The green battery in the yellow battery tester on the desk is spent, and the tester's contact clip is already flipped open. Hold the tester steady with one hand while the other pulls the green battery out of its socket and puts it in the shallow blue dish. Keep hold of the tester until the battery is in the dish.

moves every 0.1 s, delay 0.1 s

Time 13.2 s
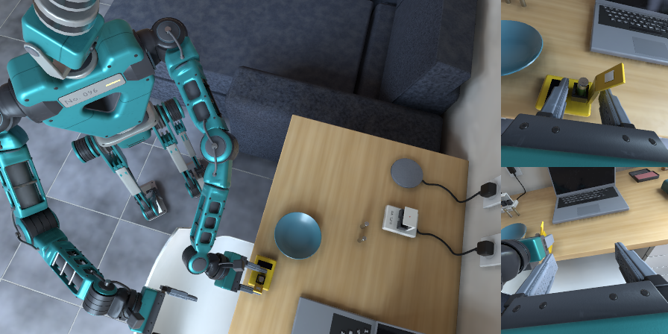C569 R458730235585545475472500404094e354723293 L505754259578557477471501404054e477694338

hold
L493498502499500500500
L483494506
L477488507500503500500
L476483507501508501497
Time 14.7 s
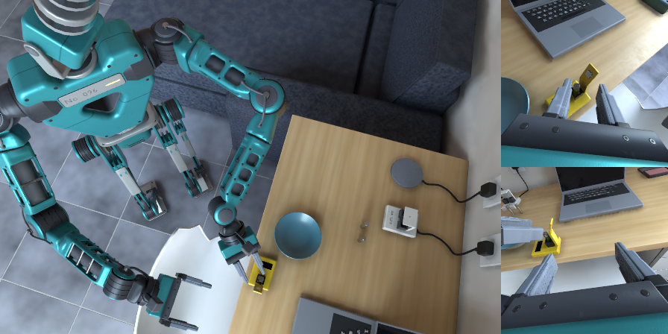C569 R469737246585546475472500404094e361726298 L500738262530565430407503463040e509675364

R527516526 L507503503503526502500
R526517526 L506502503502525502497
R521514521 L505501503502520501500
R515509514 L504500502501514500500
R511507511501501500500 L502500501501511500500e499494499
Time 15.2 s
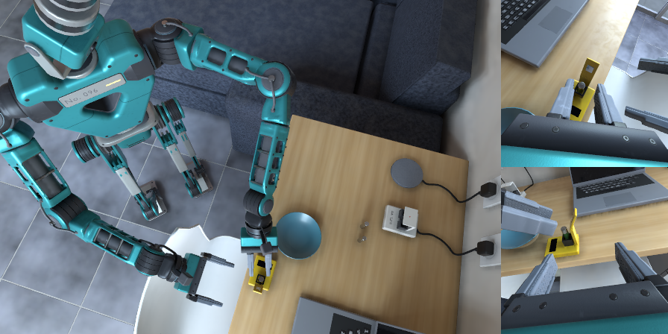C569 R481744257585545474472500404094e368729304 L503739264501568427400502500034e512668368

R511507511 L503501501501510500500
R513507512 L503501502501511501500
R517511516 L504502503502514501497
R522513521 L504502504502515501500
R519512518 L502501503500510501500
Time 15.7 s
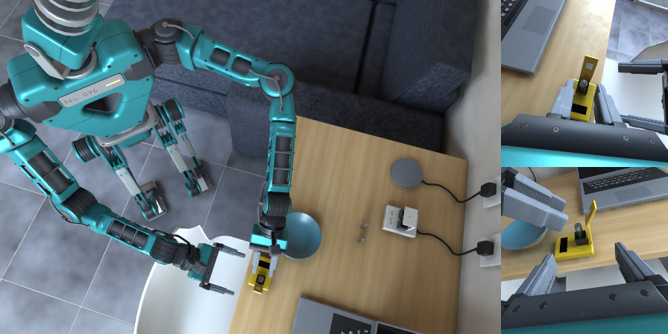C569 R489749265585546474471500404094e374730309 L505740265484570431403500523034e514674372

R513508512
R506504506 L499499499500501499500
hold
L500500500
hold
R500500500
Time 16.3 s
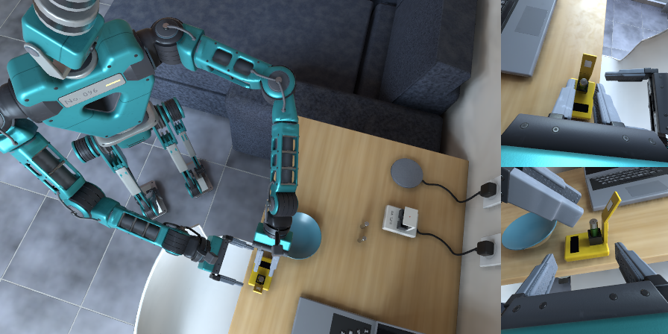C569 R494752269585546474471500404094e379730313 L505740266480570432404500529031e514678373

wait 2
R504505499
R508510498499501499500
R510510497
R510508496
R510506497
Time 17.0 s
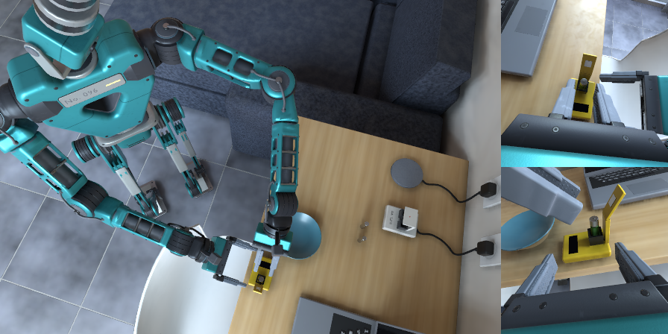C569 R497756268585545473470500405094e384727313 L505740266480570432404500529031e514678373

R510506497
R508505497
R506503497
R504502498
R503501500
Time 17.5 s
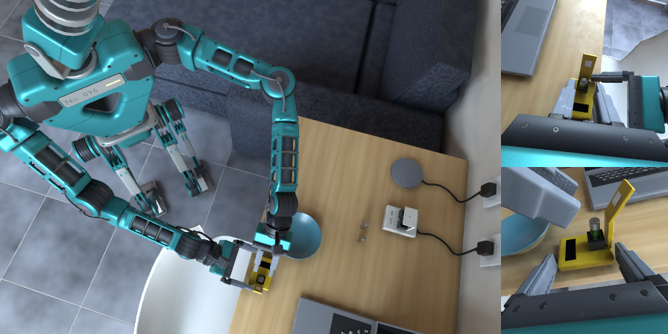C569 R501759267585545473470500405094e389723312 L505740265480570432404500529031e514678373

R501501500
hold
hold
R500501500500501500484
hold
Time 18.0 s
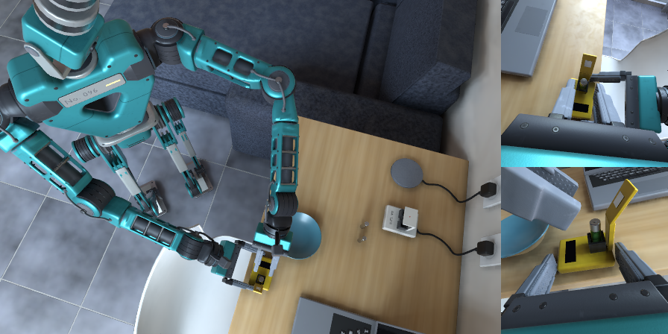C569 R502759267585545473470500405094e390722312 L505740265480570432404500529031e514678373

hold
hold
hold
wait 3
L501497491
L501493481500501500500
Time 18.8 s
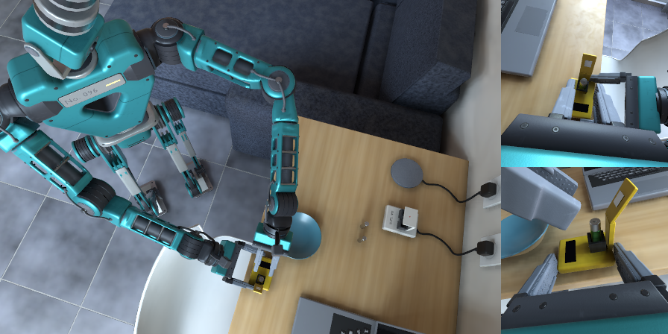C569 R502759267585545472469500405089e390722313 L505740266480570432404500529031e514678373

L501492475
L502491473501501500500
L501495477
L500501484
L499505489
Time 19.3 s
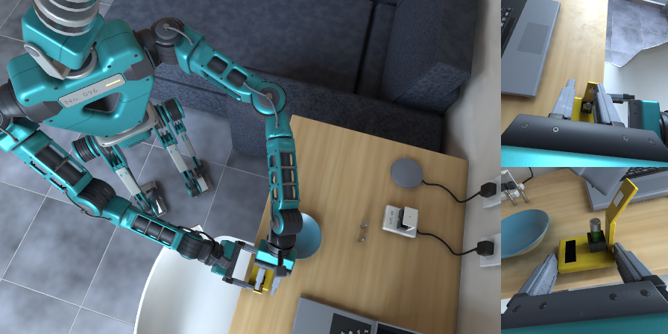C569 R502759267585545472469500405089e390722313 L506736253478571433405500531031e507680361

L498506491
L498507493
L498507495
L499504496
L500500499
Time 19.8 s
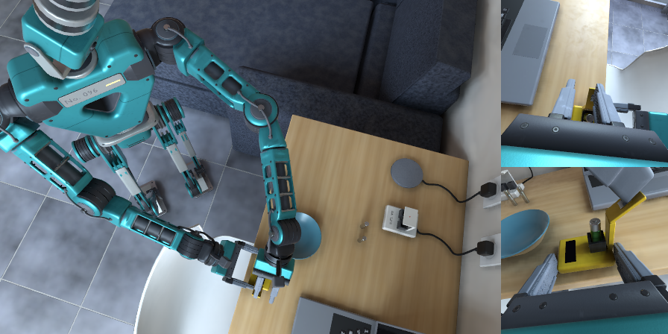C569 R502759267585545472469500405089e390722313 L505740248478571433405500530032e502684355

L501496508
L502493519
L503497529
L500504534
L499505529
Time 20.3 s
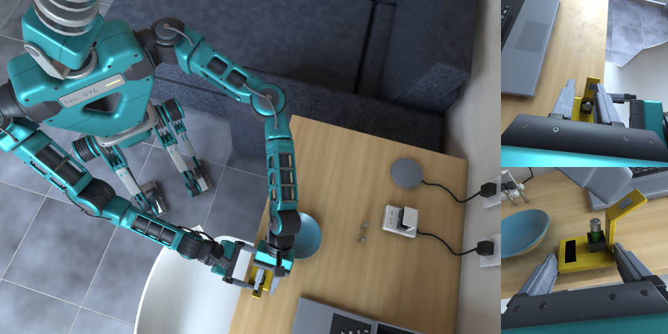C569 R502759267585545472469500405089e390722313 L506738256479571433405500530031e509681364

L499505520500501501500e509495518
L499503510
hold
hold
L500500500
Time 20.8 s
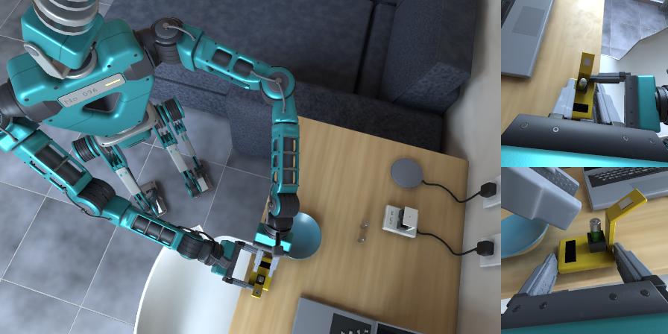C569 R502759267585545472469500405089e390722313 L505740265478570433405499531031e514678372

L500501500
L499508497500500499500
L498515493
L498517491
L498515492
L498512493
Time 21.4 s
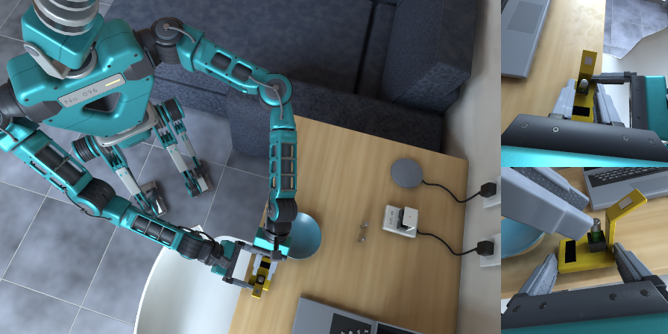C569 R502759267585545472469500405089e390722313 L505745263478571433405500531031e512682369

L498509494
L499505497
hold
hold
L500500500500500500474
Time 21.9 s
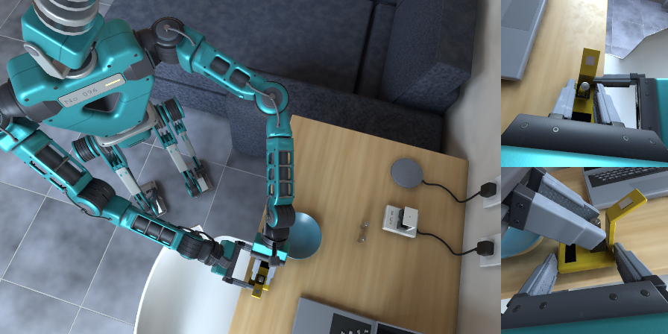C569 R502759267585545472469500405089e390722313 L504749261478571433405500531031e510685366

hold
hold
hold
hold
hold
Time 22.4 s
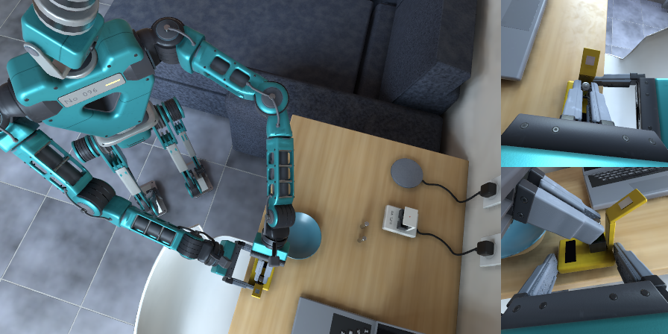C569 R502759267585545472469500405089e390722313 L504749261478571433405500531013e510685366

L500499500
L500492499
L501485499
L501482500
L500481500
L500481500
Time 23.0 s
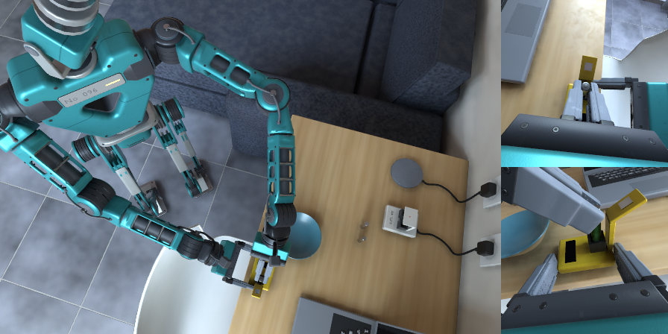C569 R502759267585545472469500405089e390722313 L504743260478571433405500531013e511681367

L500482500
L500489500
hold
hold
L509500510504497499500
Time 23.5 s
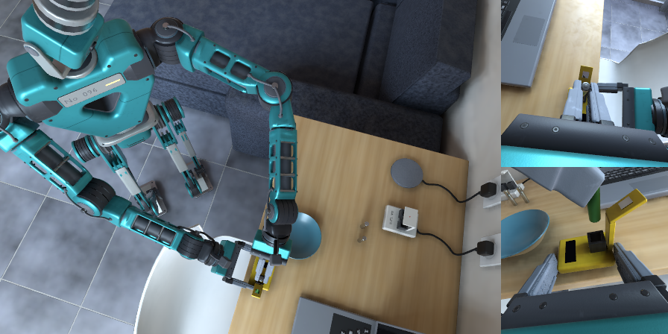C569 R502759267585545472469500405089e390722313 L504737260478571433405500531013e512678368

L519499520509493499500
L527500529514490498500
L532504535519487497500
L535506538521485497500
L535509538521485498500e499485501
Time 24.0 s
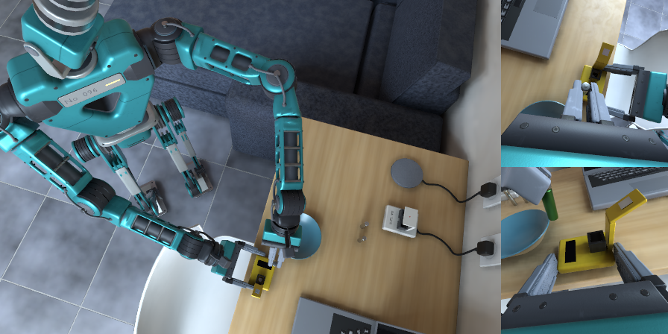C569 R502759267585545472469500405089e390722313 L515737272490584446401498516013e514670372

L532514536518488498500e499492499
L527519531513492498500
L520524522507495499500
L512526513
L506522506
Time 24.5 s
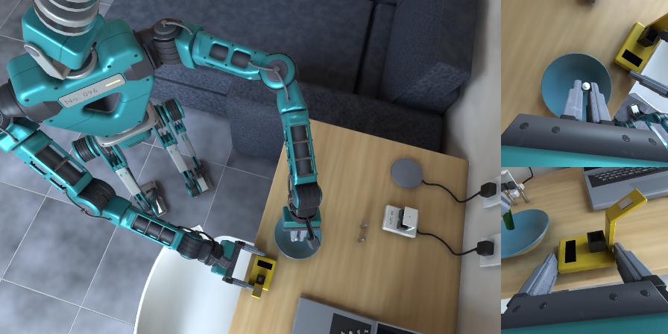C569 R502759267585545472469500405089e390722313 L531748291501596471400500496013e514669374

L502514502
L500506500
hold
hold
L500501500501500500521
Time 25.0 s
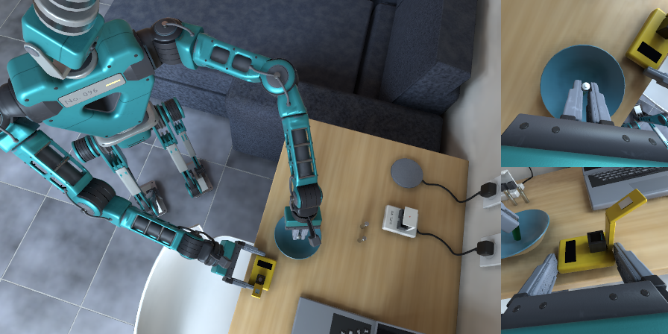C569 R502759267585545472469500405089e390722313 L532753292501596470400500496013e514671373

hold
hold
hold
hold
hold
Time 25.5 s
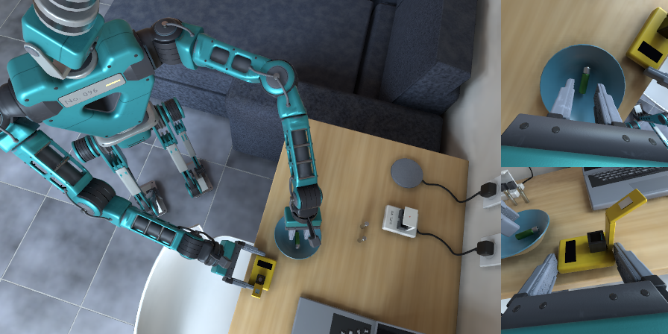C569 R502759267585545472469500405089e390722313 L532753292501596471400500496034e514671373

L500494500
L500483501
L498474499499498499500
L495470497498496498500
L491475494497493498500
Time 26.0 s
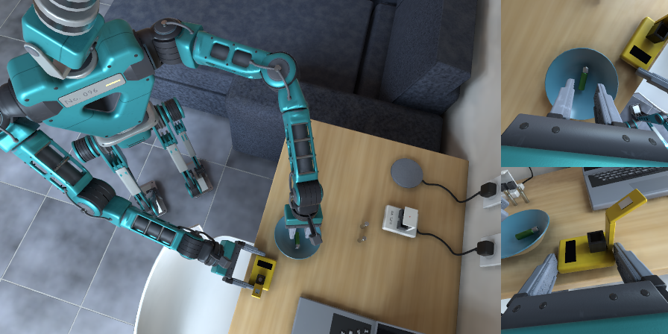C569 R502759267585545472469500405089e390722313 L532745291503595470400501494034e515668375

L489484492496491497500
L488492490495490496500e499493500
L487496490495490496500e499497499
L487498491495490497500e499500497
L488498490495490497500e498500495
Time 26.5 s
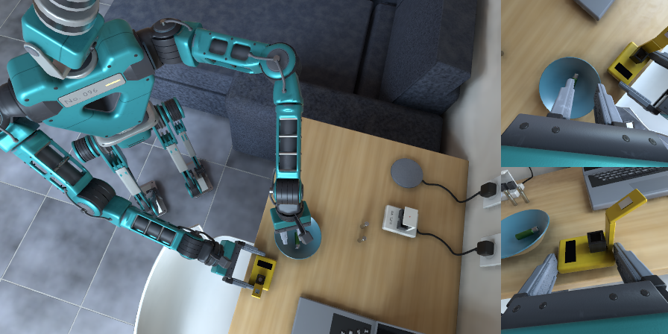C569 R502759267585545472469500405089e390722313 L525738286516592463404506474034e514662376

R500500500500500501510 L488498490495490496500
L488498490495490496500
L487498491495490497500e497503492
L487498492495489497500e497505492
R496497502 L487499493495489496500
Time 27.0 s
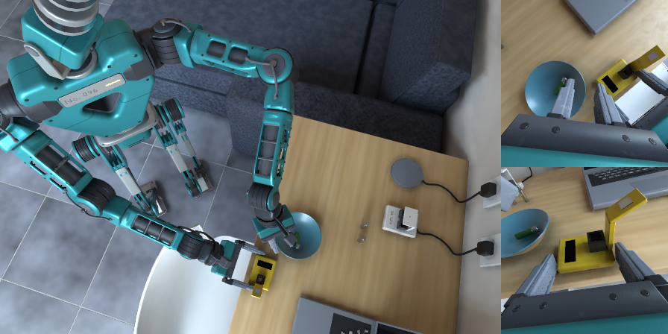C569 R502759267585545472469500405094e390722313 L518737281530586459411509455034e512662371

R487491503 L486498492495490496500
R480487501 L485498493495490496500
R477485497 L484499494495489496500
R474483489 L484500495495490496500
R469480477 L484500495495490497500
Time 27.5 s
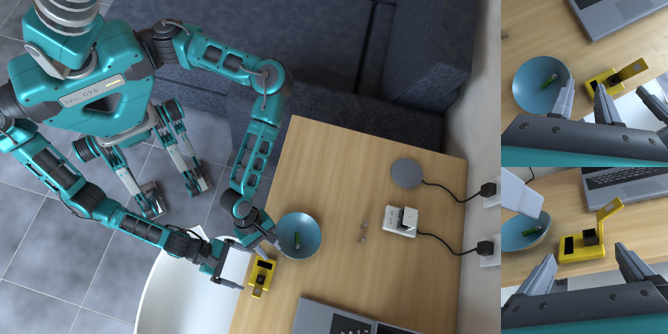C569 R491752265585545472469499405094e378730311 L509736277545579458423511438034e508662363

R465477469 L482500496496490497500
R464476466 L481501496496490496500
R464476465 L481501497495490496500
R464477465 L481501498495490496500
R465477467 L481501499495489496500
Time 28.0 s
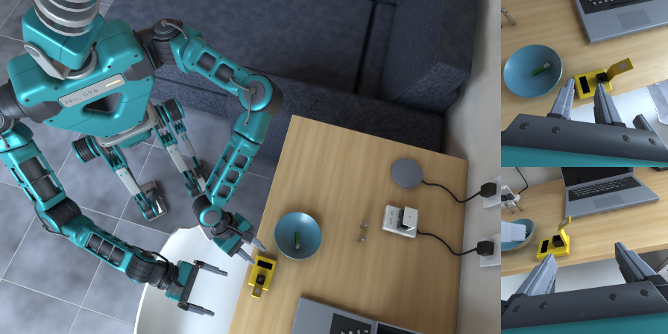C569 R473740249585545472469499405094e365728302 L500736276557573461436509424034e502663355

R467479469 L481501498495489496500
R473482475 L483503497495490497500e480505480
R481489483 L485504495495490497500
R490494490 L488506492496490496510
R497498495 L491508488496490496500
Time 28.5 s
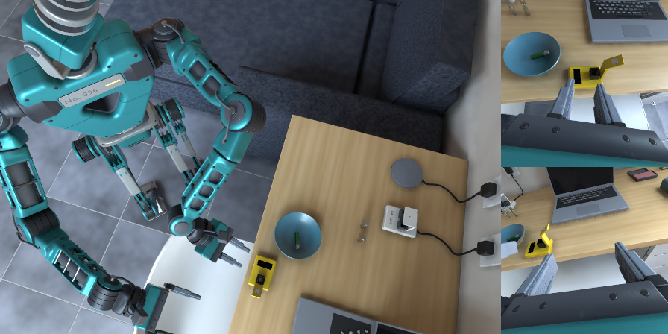C569 R459731235585545472469499405094e354723293 L491738274569565467453505412034e493666345

L496510485495491496523
L501512482496492497500
R500500501 L504511482497493497520
L505509485497495498500
L505506490498497499500
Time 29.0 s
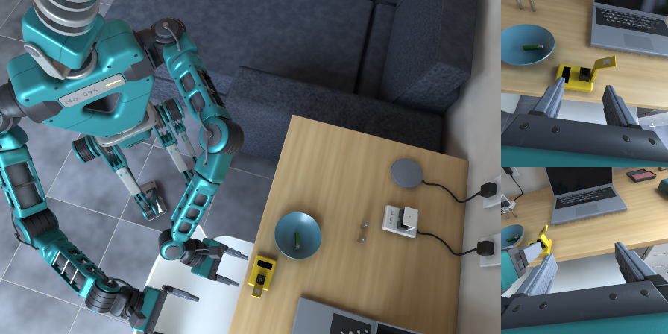C569 R458731235585545472469500405094e354722293 L490743265577558475468502405064e480676336

L503503495
hold
hold
L505507498500501500500
L512515496500502500500
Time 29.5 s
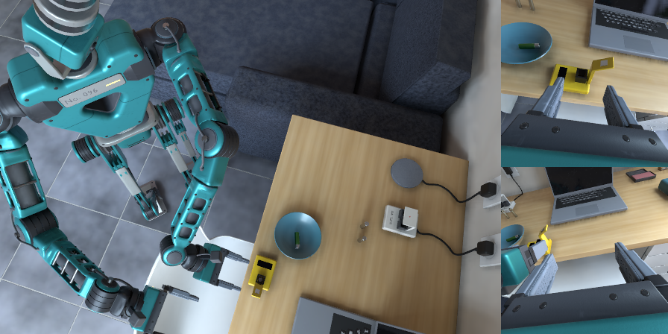C569 R458731235585545472469499405094e354722293 L491745263578557475470500405064e477679335

L515516495
L516513495499501500500
L516511494
L517509494
L514507495
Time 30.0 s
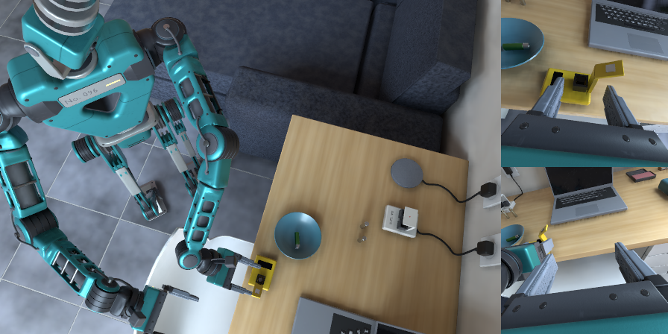C569 R458731235585545472469499405094e354722293 L500753260578557474468500405064e477685336

L511506497
L507502498
hold
L500500500
L500500500500500500460
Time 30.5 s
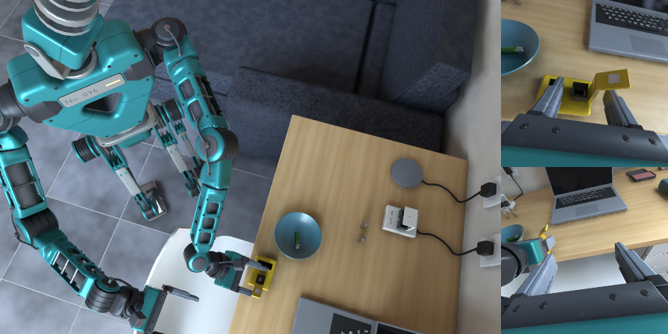C569 R458731235585545472469499405094e354722293 L504754258578557473468500405064e476687336

L500500500500500500460
L500500499500500500460
hold
L500501500
hold
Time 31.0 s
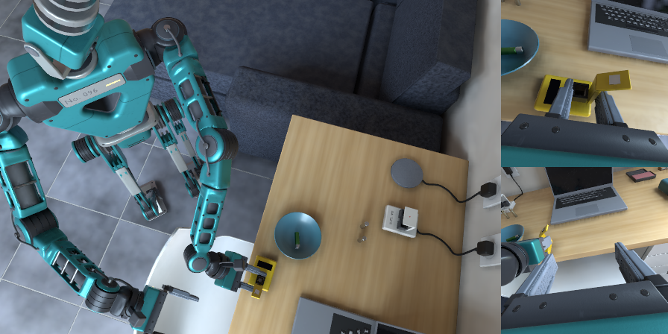C569 R458731235585545472469499405094e354722293 L504754258578557473468500405037e476687336

hold
hold
L500490500
L500478501
L504467503
